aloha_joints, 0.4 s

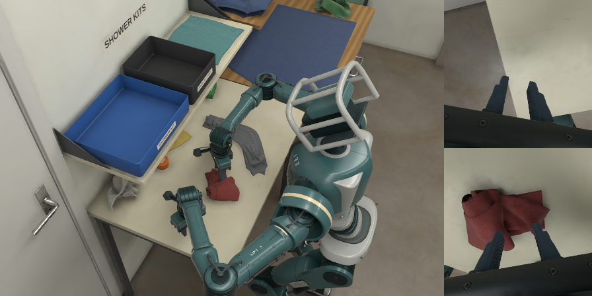R joints 86 16 -92 99 -97 89 38, 418 -8 849, 4 -4 -100, 70 -71 6, 46. L joints 99 70 -100 120 -90 83 -155, 398 289 890, 7 -3 -100, -42 -91 0, 30. Torso joints 319. Base. Camera -55 982 2255, 28 -59 -76, -91 -41 -1
[1.732, 1.217, -1.745, 2.098, -1.571, 1.450, -2.702, 0.28, 1.503, 0.276, -1.611, 1.719, -1.688, 1.560, 0.664, 0.42, 0.319, 0.000, 0.000, 0.000]

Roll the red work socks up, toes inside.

[1.732, 1.217, -1.745, 2.098, -1.571, 1.449, -2.702, 0.28, 1.542, 0.067, -1.654, 1.678, -1.715, 1.674, 0.967, 0.42, 0.319, 0.000, 0.000, 0.000]
